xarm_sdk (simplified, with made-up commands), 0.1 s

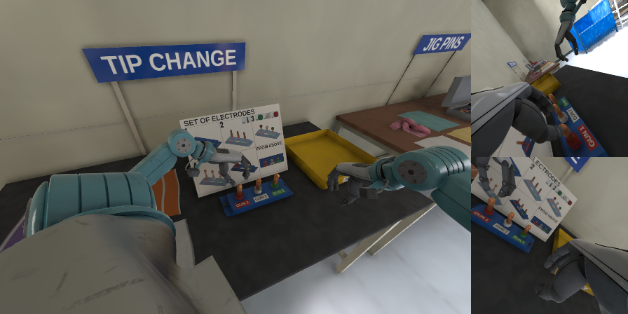R 546 137 157, 0 0 -100, 50 87 0, 35, tips 15 22 124, 21 71 125, 4 72 125. L 373 377 131, 22 -23 -95, -93 25 -27, 32, tips 15 -23 125, 21 -70 125, 4 -70 125. Base. Head 53 39. Camera 124 68 544, 47 62 -63, 80 -61 0
right.set_servo_cartesian([545.9, 136.8, 157.2, 179.9, 0.2, 150.1])
right.set_gripper_position(308)
right.move_thumb(15.0, 21.8, 124.1)
right.move_index(21.4, 71.5, 125.2)
right.move_middle(4.1, 71.6, 125.0)
left.set_servo_cartesian([373.3, 377.1, 131.1, -164.1, -8.9, -107.7])
left.set_gripper_position(281)
left.move_thumb(15.5, -23.2, 124.8)
left.move_index(21.2, -69.7, 125.4)
left.move_middle(4.5, -70.2, 125.4)
base.move(0.0, 0.0, 0.0)
head.move(52.7, 39.0)

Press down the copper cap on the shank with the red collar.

right.set_gripper_position(309)
right.move_thumb(15.2, 21.6, 124.1)
right.move_middle(4.2, 71.7, 125.0)
left.set_servo_cartesian([374.0, 377.6, 132.1, -162.4, -6.9, -107.9])
left.set_gripper_position(283)
left.move_thumb(15.6, -23.2, 124.8)
left.move_index(21.2, -69.8, 125.3)
left.move_middle(4.5, -70.3, 125.4)
